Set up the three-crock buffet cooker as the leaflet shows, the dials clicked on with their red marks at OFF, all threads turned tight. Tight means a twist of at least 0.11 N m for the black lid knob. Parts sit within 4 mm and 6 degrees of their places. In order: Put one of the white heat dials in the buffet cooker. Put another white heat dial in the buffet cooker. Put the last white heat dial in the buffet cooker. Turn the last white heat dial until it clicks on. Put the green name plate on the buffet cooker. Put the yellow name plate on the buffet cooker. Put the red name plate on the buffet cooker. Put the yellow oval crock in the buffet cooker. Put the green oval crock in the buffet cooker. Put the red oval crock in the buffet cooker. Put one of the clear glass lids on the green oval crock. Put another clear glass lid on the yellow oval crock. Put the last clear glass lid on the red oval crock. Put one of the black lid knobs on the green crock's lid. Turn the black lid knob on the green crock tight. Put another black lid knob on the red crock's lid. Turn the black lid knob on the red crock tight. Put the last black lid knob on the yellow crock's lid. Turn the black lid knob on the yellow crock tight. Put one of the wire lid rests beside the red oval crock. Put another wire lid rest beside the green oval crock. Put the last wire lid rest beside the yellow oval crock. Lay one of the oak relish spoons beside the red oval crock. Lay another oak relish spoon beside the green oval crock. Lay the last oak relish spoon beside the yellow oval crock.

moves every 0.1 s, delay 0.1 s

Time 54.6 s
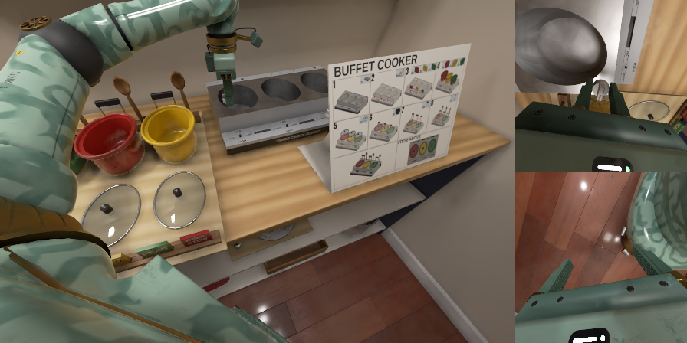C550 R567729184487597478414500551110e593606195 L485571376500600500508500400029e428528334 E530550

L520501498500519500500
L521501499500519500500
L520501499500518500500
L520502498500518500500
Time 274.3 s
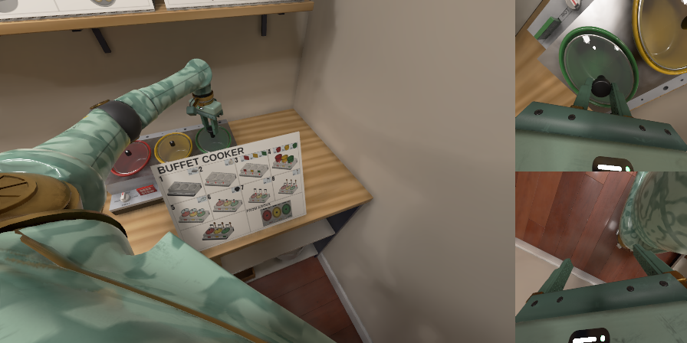C550 R577730200487597478414500551110e595605207 L457616400502600501424501565031e426561334 E530550

hold
hold
hold
L500504499499501500513
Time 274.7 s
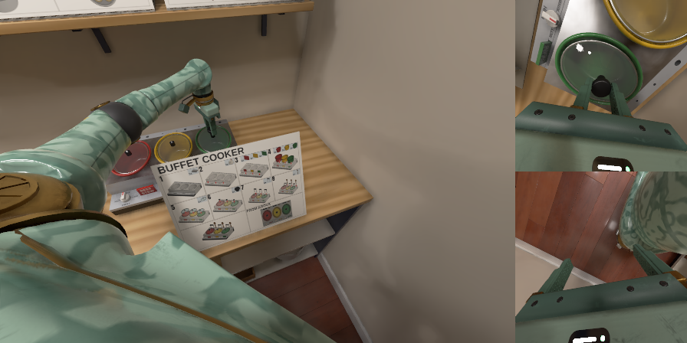C550 R577730200487597478414500551110e595605207 L458616400502600501438501578031e426561334 E530550

hold
L500503500500500500500
hold
L500499499500487500500
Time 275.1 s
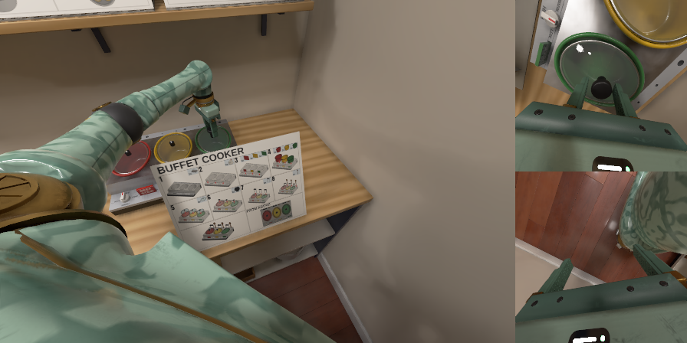C550 R577730200487597478414500551110e595605207 L458618400502600500438501579044e427561334 E530550

L500498499500466500500
L500498500500450500500
L500498500500444500500
L500498500500445500500
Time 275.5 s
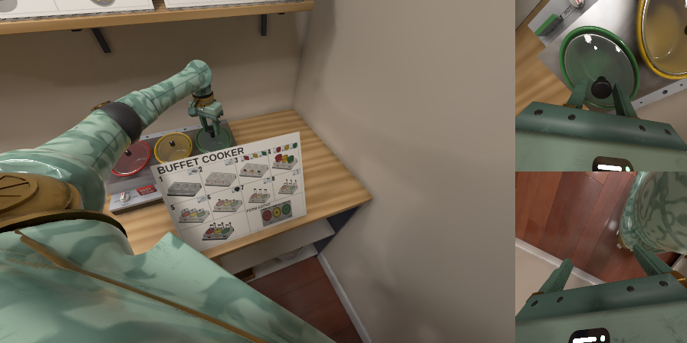C550 R577730199487597478414500551110e596605207 L458617400502600500403502526044e426561334 E530550

L500498500500444500500
L500498500500445500500
L500498500500445500500e498494501
L500499499500445500500
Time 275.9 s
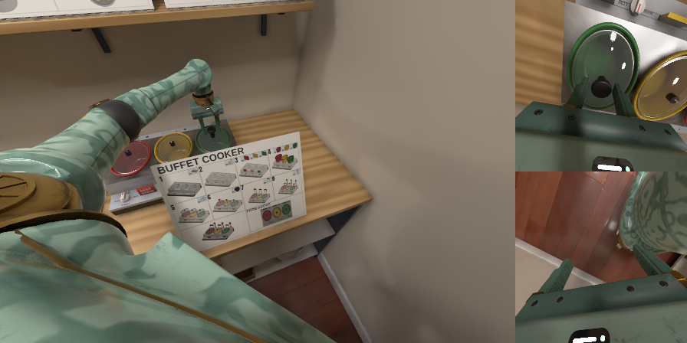C550 R577730199487597478414500551110e596605207 L458616400502600500416502446044e426559334 E530550

L499499499500444500500
L499499500499444500500
L500500500499445500500
L501500500500445500500
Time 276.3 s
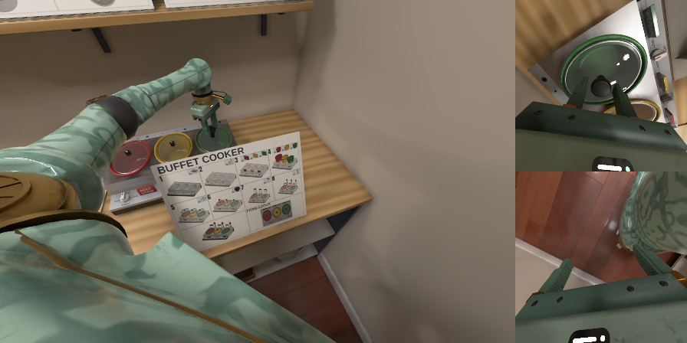C550 R577729199487597478414500551110e596605207 L458616400502600500483500401044e426558334 E530550

L500499500500444500500
L499499499500444500500e499494502
L500500499500444500500
L500500500500445500500
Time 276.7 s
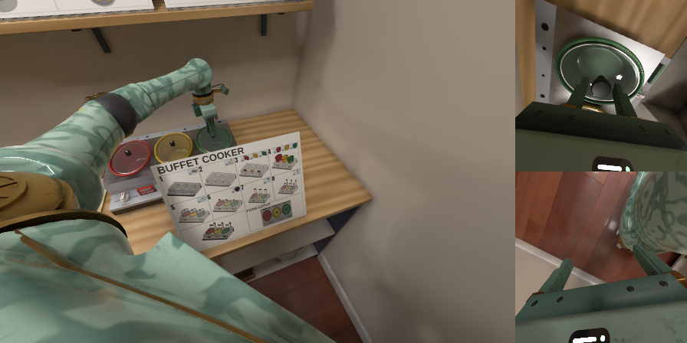C550 R577730200487597478414500551110e596605207 L458617400501600500562499422044e425556335 E530550

L500499500500445500500
L500499499500444500500
L500500499500445499500
L500500500500445499500
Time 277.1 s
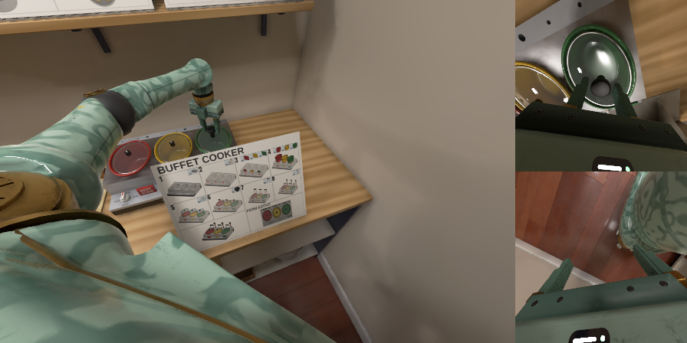C550 R577730199487597478414500551110e595605207 L458617400502600500600498493044e425555335 E530550

L499499500500445500500
L500499500500445500500e500493502
L500500500500444500500
L499499500500444500500
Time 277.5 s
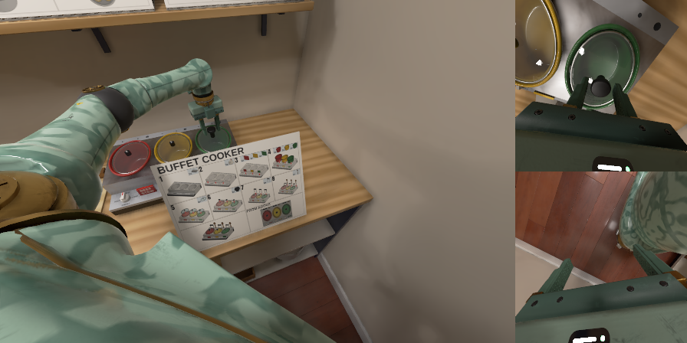C550 R577730199487597478414500551110e596605207 L458616400501600500573499569044e425553335 E530550

L499499499500444500500
L500499500500444500500
L500500500500444500500
L500500500500456500500
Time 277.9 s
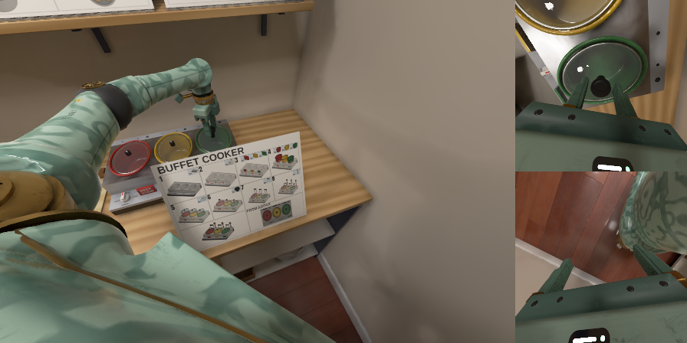C550 R577730200487597478414500551110e596605207 L458616400501600500498500600044e425552336 E530550

L500499499501479500500
L500499499
L500499500500500500500
L500500500
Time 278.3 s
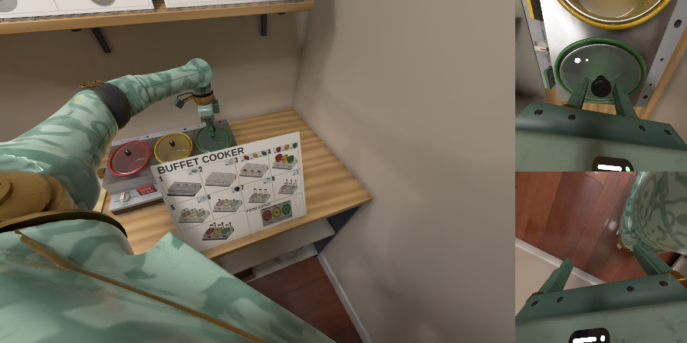C550 R577729200487597478414500551110e596605207 L458616400501600500479500598044e425551336 E530550

hold
L500500499500500500460
L500499499500500500460
L500499500500500500467
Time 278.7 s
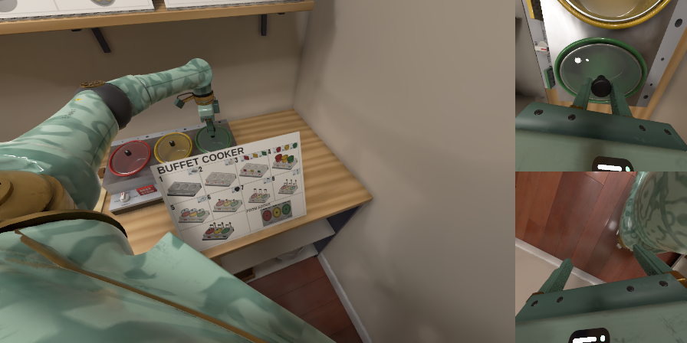C550 R577730199487597478414500551110e596605207 L458616400501600500479500598032e425551335 E530550

hold
L500500500500513500500
L500500499500535500500
L500501499500550500500
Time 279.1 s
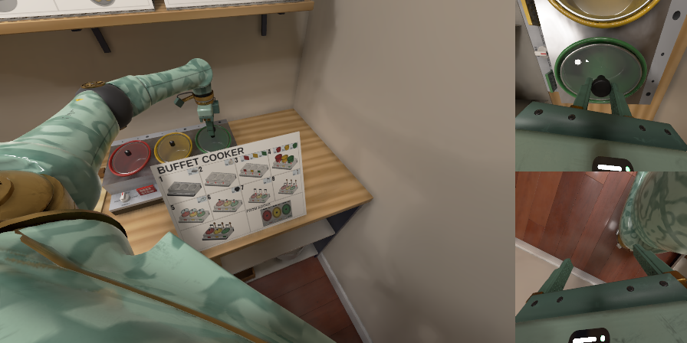C550 R577730199487597478414500551110e596605207 L458616400501600500503500600032e425552335 E530550

L499502500500555500500
L499502500500555500500
L499503500500555500500e500502500
L500504500500555500500
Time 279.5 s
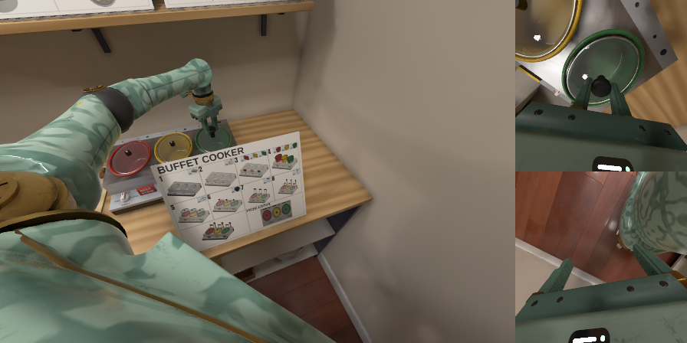C550 R577730200487597478414500551110e595605207 L458616400502600500575499566032e425553335 E530550

L500505500500556500500
L500505500500557500500
L500505500500556500500
L500505500500556500500
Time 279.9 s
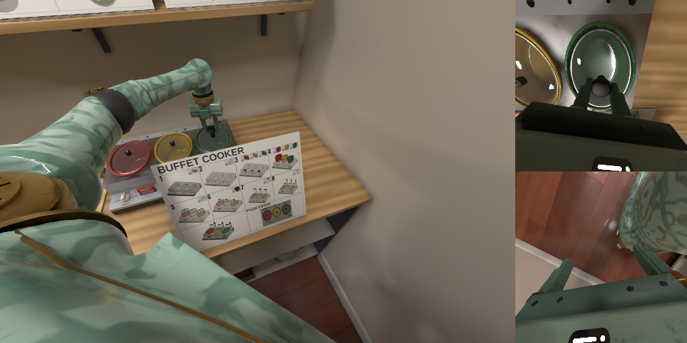C550 R577730200487597478414500551110e596605208 L458616400502600500599498489032e425555335 E530550

L500505500500556500500
L500505500500556500500
L500505500500556500500
L500505500500556500500
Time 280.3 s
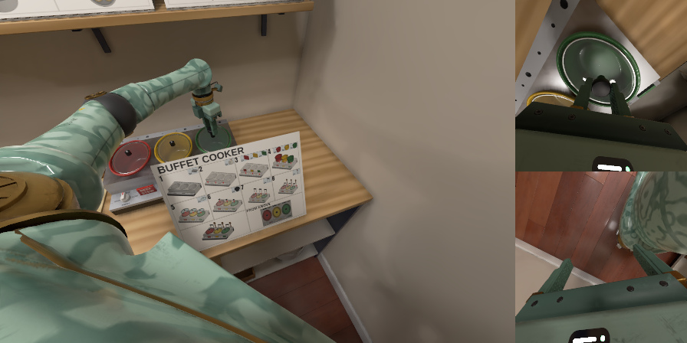C550 R577730200487597478414500551110e596605208 L457616400502600500559499419032e425557335 E530550

L500505499500556500500e501502501
L500505499500555500500
L500505499500556500500
L501505499500556500500
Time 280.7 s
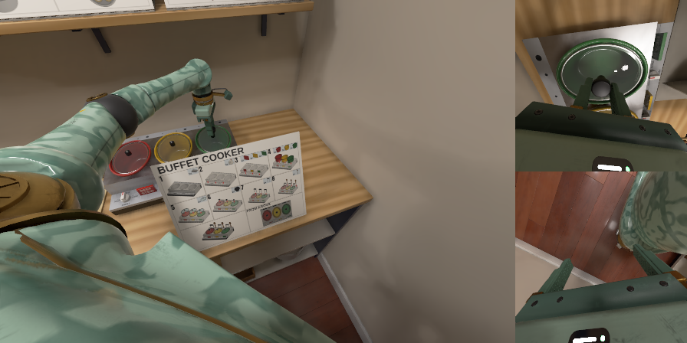C550 R577730200487597478414500551110e595605207 L457617400502600500480500402032e426557335 E530550

L501505499500556500500
L501505499500556500500
L500505499500556500500
L500505499500557500500
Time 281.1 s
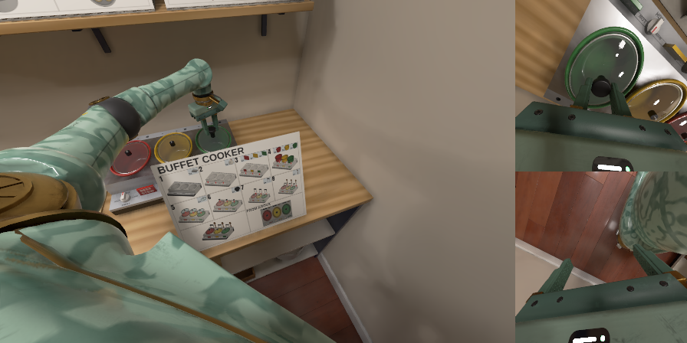C550 R577730200487597478414500551110e595605207 L457617400502600500414501449032e426559334 E530550

L500505499500556500500
L500505499500555500500
L500505499500555500500e499502499
L500505499500556500500
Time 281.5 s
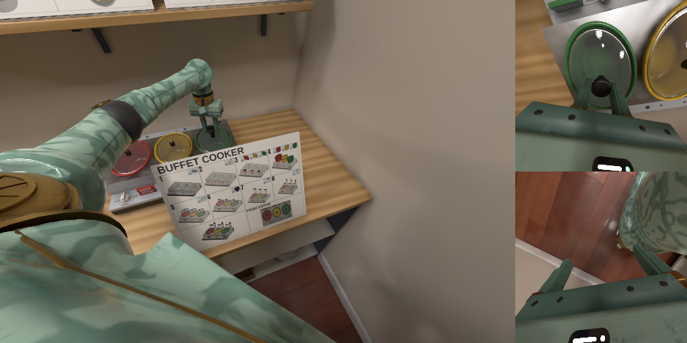C550 R577730200487597478414500551110e595605208 L457617400501600500405501530032e427560334 E530550

L500505499500556500500
L500505499500543500500
L500505499500521500500
hold
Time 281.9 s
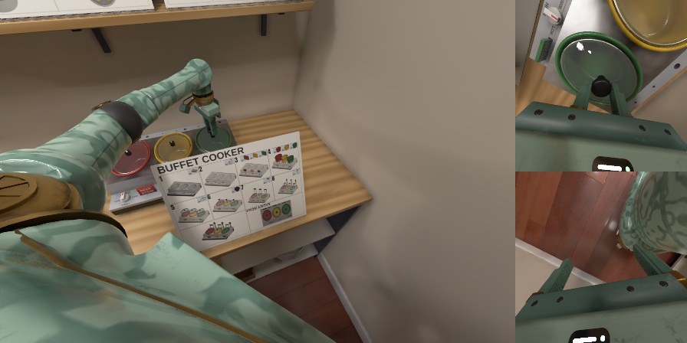C550 R577729200487597478414500551110e596605208 L458617400501600500438501579032e427561334 E530550

hold
L500505499500500500512
hold
hold
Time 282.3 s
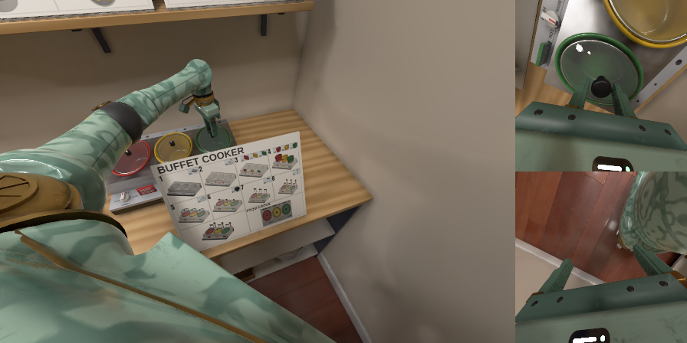C550 R577729199487597478414500551110e596605207 L458618400501600500439501579044e427561334 E530550

hold
L500499499500496500500
L500498499500476500500
L500498500500456500500
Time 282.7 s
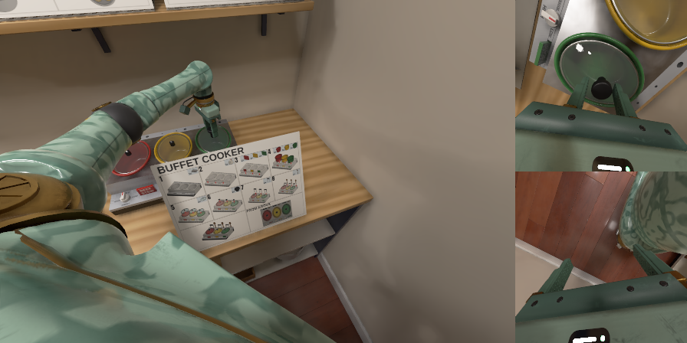C550 R577729200487597478414500551110e596605207 L458618400501600500428501570044e427561334 E530550

L500498500500446500500
L500499500500445500500
L500498500500445500500
L500498500500444500500e498494500
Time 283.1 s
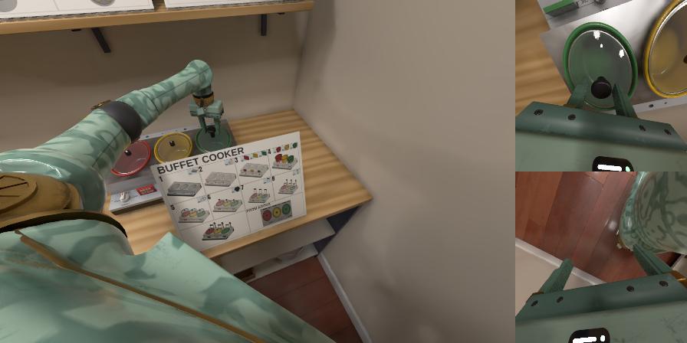C550 R577729199487597478414500551110e596605207 L458617400501600500400501495044e426560334 E530550

L500498500500444500500
L499499499500445500500
L500499499500445500500
L500499500500445500500
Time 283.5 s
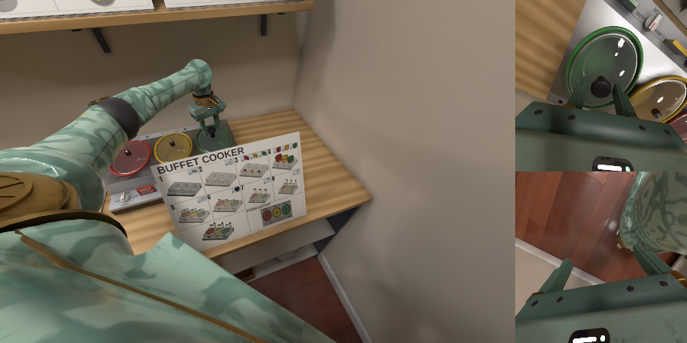C550 R577730199487597478414500551110e596605207 L458617400502600500437501423044e426558334 E530550

L500499500500444500500
L499500500500445500500
L499500500500445500500e499494501
L500499499500445500500
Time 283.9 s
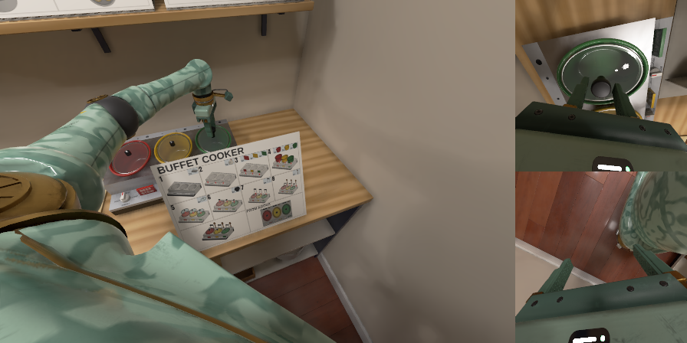C550 R577730200487597478414500551110e596605207 L458617400501600500514500401044e425557334 E530550

L500499499500444500500
L500500500500444500500
L500499500500445500500
L500499499500444499500
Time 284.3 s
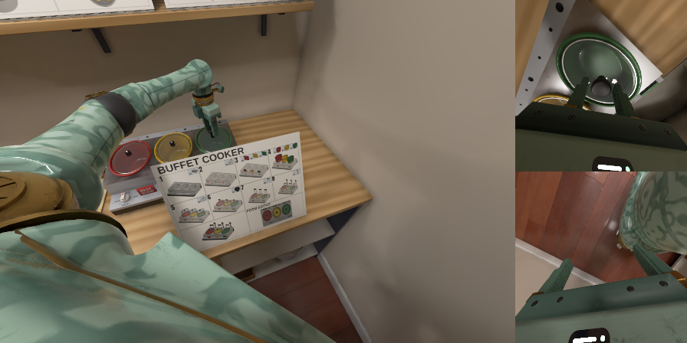C550 R577730199487597478414500551110e595605207 L458617400501600500583499444044e425556335 E530550

L500499499500444499500
L500500500500444500500
L500500500500445500500
L500499500500445500500e499494501
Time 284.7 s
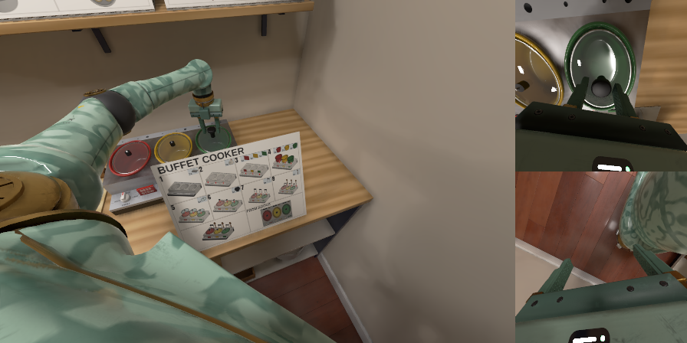C550 R577730199487597478414500551110e595605207 L458617400501600500597499524044e425555335 E530550

L499499500500445500500
L500499500500444499500
L500500500500445499500
L499500499500445500500
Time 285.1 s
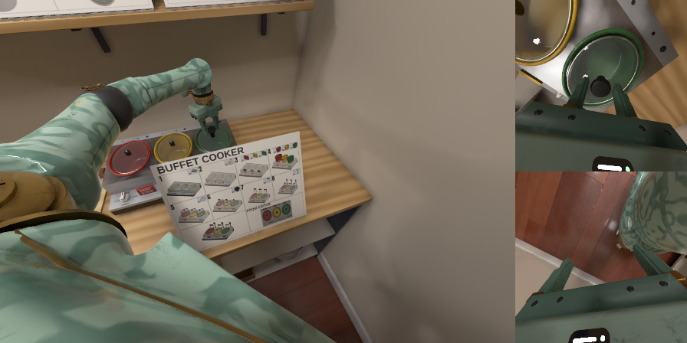C550 R577729199487597478414500551110e596605207 L458617400502600500547499588044e425553335 E530550

L500499499500445500500
L500499500500448500500
L500500500500467500500
hold
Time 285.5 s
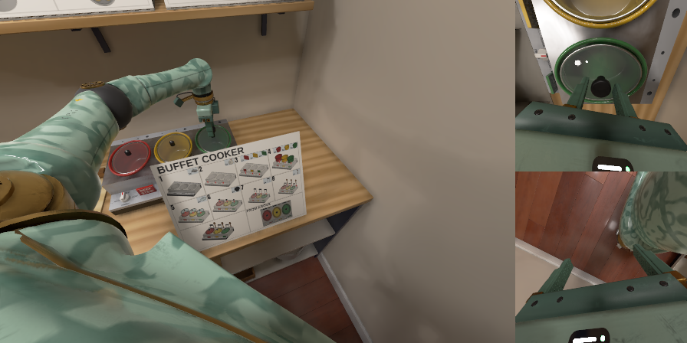C550 R577729199487597478414500551110e596605207 L458617400502600500480500598044e425552335 E530550

hold
hold
L500499499500500500460
L500499499500500500460
L500499500500500500460
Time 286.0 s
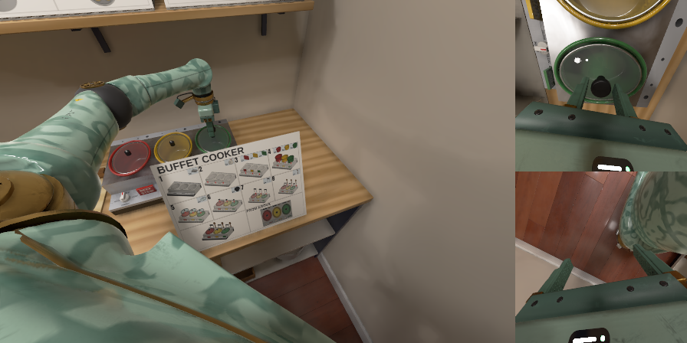C550 R577729199487597478414500551110e596605207 L458616400502600500479500598033e425552335 E530550

L500500500500500500490
L500500500500513500490
L500501500500535500490e501499500
L500501500500550500500
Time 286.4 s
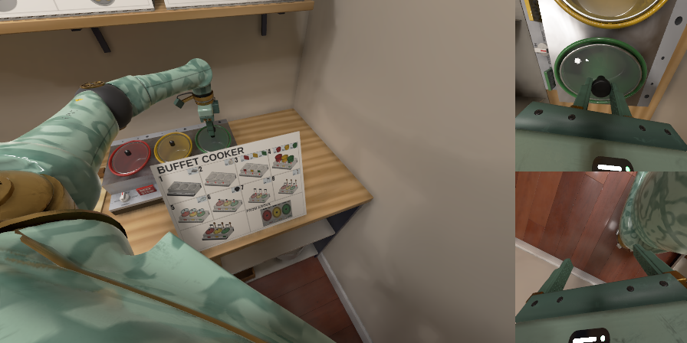C550 R577729200487597478414500551110e596605207 L458617400501600500494500600032e425551335 E530550

L500502500500554500500
L500503499500556500500
L500503499500556500500
L500504499500555500500
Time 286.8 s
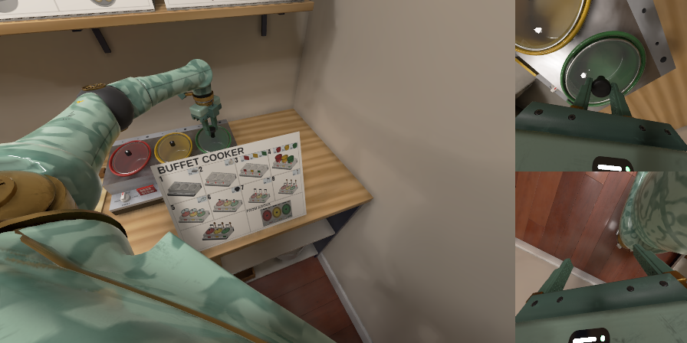C550 R577730200487597478414500551110e595605207 L458617400502600500568499573031e425553335 E530550

L500505499500555500500
L500505499500557500500
L500505499500555500500
L500505499500556500500
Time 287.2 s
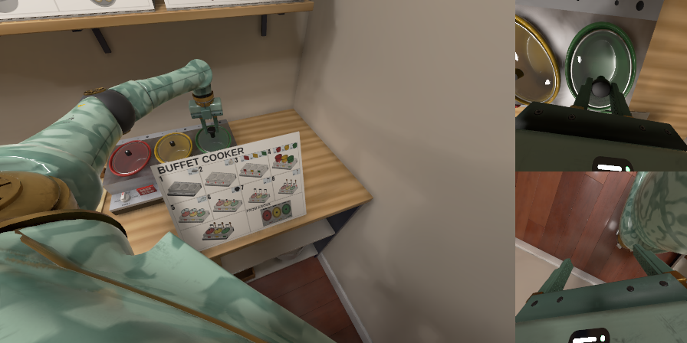C550 R577730200487597478414500551110e595605208 L458617400502600501600498499031e425555335 E530550

L500505499499556500500
L500505499499556501500
L500505499500556501500e501502500
L500505499500556500500e500502500
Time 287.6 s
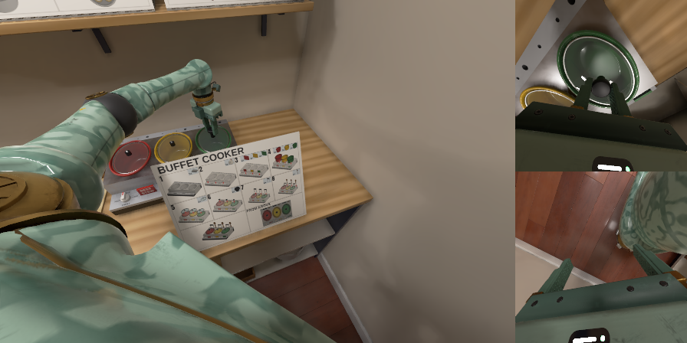C550 R577730200487597478414500551110e595605208 L458617400502600500567499425031e425556335 E530550

L500505499500556500500e501504500
L500505499500556501500e501505499
L500505499500556501500e501505499
L500505499500556500500e500505499
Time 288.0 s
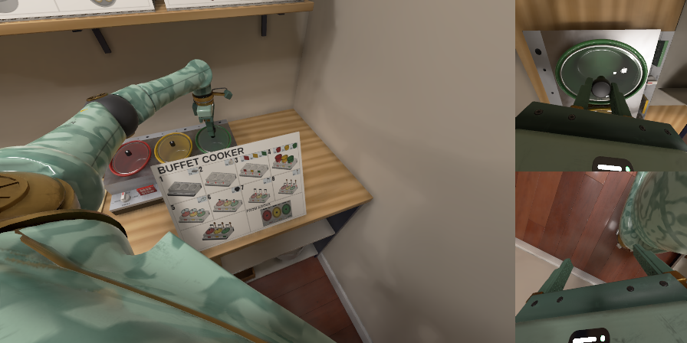C550 R577730200487597478414500551110e595606208 L458617400502600500490500401031e426557335 E530550

L500505499500556500500
L500505499500555500500
L500505499500555500500
L500505499500555500500
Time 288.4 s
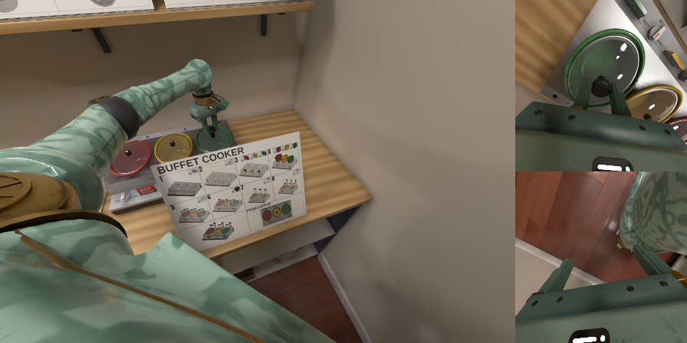C550 R577730200487597478414500551110e595605208 L458617400502600500420501441031e426559335 E530550

L500505499500556500500
L500505499500556500500
L500505499500556500500
L500505499500555500500
